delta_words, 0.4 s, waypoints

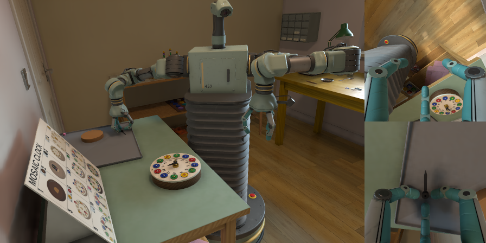R -358 557 1242, 0 100 0, -100 0 -9, 26, tips 0 -21 132, 18 10 132, -18 11 132. L 266 421 861, 0 100 0, 24 0 -97, 80, tips 0 48 147, 42 -24 147, -41 -24 146. Base. Camera 1368, -2 39 92, 100 6 0

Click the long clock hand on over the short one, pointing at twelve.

R down 6 tipaway 0 close 1t500502500i499499499m501499500 L right 0 open 1t500500500i500500500m500501500 B500500500
